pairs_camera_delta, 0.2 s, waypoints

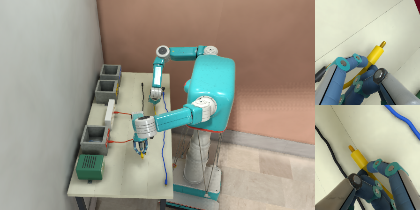R -26 -25 1975, -7 25 97, 6 97 -25, 0, tips 0 24 80, 8 0 122, 0 -6 96, -8 0 122. L -95 280 1610, 9 98 17, 22 15 -96, 0, tips 0 -23 79, 8 0 122, 0 6 96, -8 0 122. Base. Camera 1373, 3 -74 -67

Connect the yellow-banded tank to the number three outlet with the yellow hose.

R: position x=-11 y=-16 z=-4 rotation rx=+0.2 ry=-5.1 rz=-4.7 thumb thumb_x=+0 thumb_y=+0 thumb_z=+6 index index_x=-15 index_y=+0 index_z=-9 middle middle_x=+0 middle_y=-8 middle_z=-13 ring ring_x=+14 ring_y=+0 ring_z=-8 | L: position x=-28 y=-23 z=+13 rotation rx=-0.3 ry=+6.1 rz=+6.2 thumb thumb_x=+0 thumb_y=+0 thumb_z=+6 index index_x=-17 index_y=+0 index_z=-10 middle middle_x=+0 middle_y=+8 middle_z=-13 ring ring_x=+17 ring_y=+0 ring_z=-11 | base forward=+0 left=+0 turn_left=+0.0
